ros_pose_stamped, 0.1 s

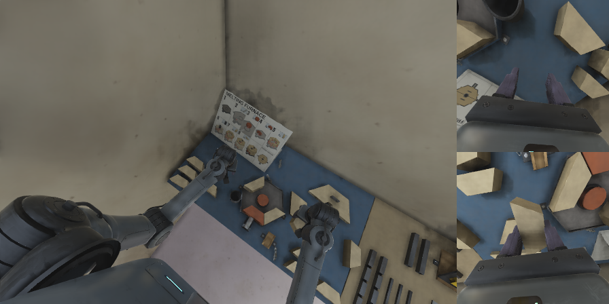R 434 -200 148, -1 -1 -100, 5 100 -1, 45. L 436 206 112, 0 -1 -100, -41 91 -1, 57. Base. Camera 209 35 973, 34 24 -91, 58 -81 0
right_pose: {position: {x: 0.4341, y: -0.1996, z: 0.1481}, orientation: {x: -0.025, y: -1.000, z: 0.003, w: 0.003}}
right_gripper: {position: 0.0446}
left_pose: {position: {x: 0.4363, y: 0.2055, z: 0.1115}, orientation: {x: -0.209, y: 0.978, z: -0.004, w: 0.001}}
left_gripper: {position: 0.0566}
base: {forward: 0.0000, left: 0.0000, turn_left: 0.000}

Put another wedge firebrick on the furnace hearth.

right_pose: {position: {x: 0.4592, y: -0.1437, z: 0.1491}, orientation: {x: 0.136, y: -0.991, z: 0.001, w: -0.001}}
right_gripper: {position: 0.0326}
left_pose: {position: {x: 0.4241, y: 0.2605, z: 0.1105}, orientation: {x: -0.364, y: 0.931, z: 0.001, w: 0.000}}
